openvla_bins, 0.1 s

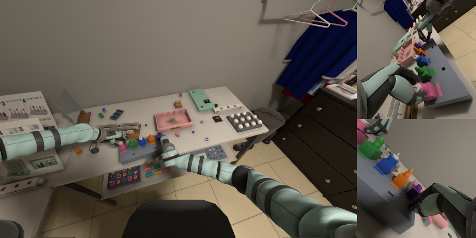R -87 145 708, -11 36 93, -24 -91 33, 0, tips 12 40 103, 20 41 105, 5 43 106. L -320 136 664, -1 68 73, -75 48 -46, 20, tips 12 -22 104, 20 -54 106, 5 -55 105. Base. Head 0 45. Camera 673, 0 -68 -73

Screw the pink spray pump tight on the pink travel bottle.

128 128 128 128 128 128 0 128 128 128 128 128 128 128 128 128 128 128 128 128 151 152 16 128 128 128 128 128 128 128 128 128 128 128 128 128 128
